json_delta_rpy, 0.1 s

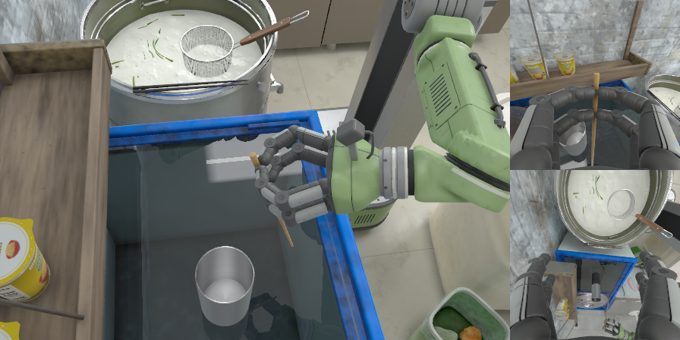R 588 -71 389, -4 31 -95, -99 -16 -1, 126, tips 18 -74 147, 18 74 147, -18 74 147, -18 -74 147. L 430 583 319, 90 -30 -32, -32 -95 0, 1, tips 18 9 130, 18 -8 130, -18 -8 130, -18 9 131. Camera 505 875 791, -13 -53 -84, -99 15 5

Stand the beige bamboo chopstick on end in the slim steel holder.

{"left": {"position": {"x": -0.5, "y": 12.5, "z": 8.7}, "rotation": {"roll": -0.3, "pitch": -1.9, "yaw": 5.2}, "grip": 0.00}}
